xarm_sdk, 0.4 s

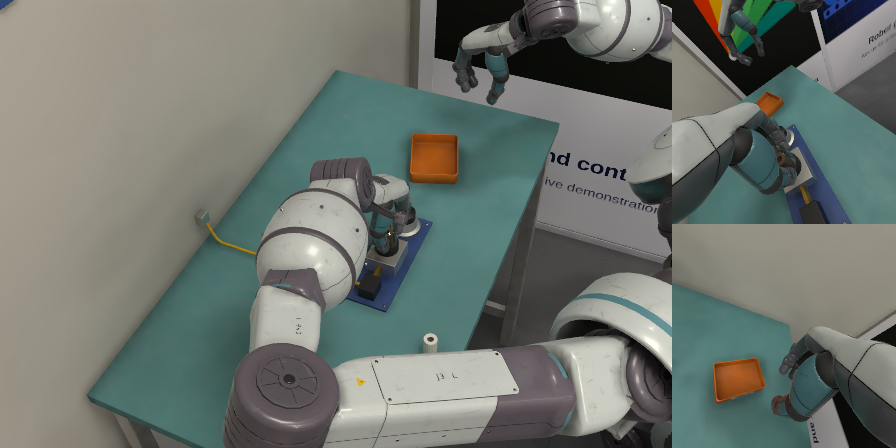R 687 -164 185, 0 0 -100, 100 0 0, 41, tips 22 28 153, 30 88 155, 6 89 154. L 597 176 85, -1 0 -100, -37 93 0, 30, tips 24 -34 153, 30 -84 154, 6 -85 154. Camera -91 823 1133, 54 -42 -73, -65 -75 -5
right.set_servo_cartesian([687.3, -164.3, 184.6, 180.0, -0.1, 90.0])
right.set_gripper_position(290)
right.move_thumb(21.6, 27.6, 153.2)
right.move_index(29.6, 88.3, 154.5)
right.move_middle(6.0, 88.9, 154.5)
left.set_servo_cartesian([596.5, 176.2, 85.0, 179.7, -0.6, -158.5])
left.set_gripper_position(218)
left.move_thumb(23.9, -33.9, 153.1)
left.move_index(30.2, -84.3, 154.1)
left.move_middle(5.6, -85.4, 154.4)

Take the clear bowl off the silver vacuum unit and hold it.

right.set_servo_cartesian([688.6, -164.1, 183.8, 180.0, 0.0, 89.9])
right.set_gripper_position(293)
right.move_thumb(21.6, 27.3, 153.9)
right.move_index(29.6, 88.4, 154.5)
right.move_middle(6.0, 88.8, 154.5)
left.set_servo_cartesian([599.7, 175.1, 86.0, 180.2, -0.2, -131.1])
left.set_gripper_position(115)
left.move_thumb(21.7, -62.0, 143.1)
left.move_index(29.3, -67.9, 149.8)
left.move_middle(6.1, -75.1, 151.3)
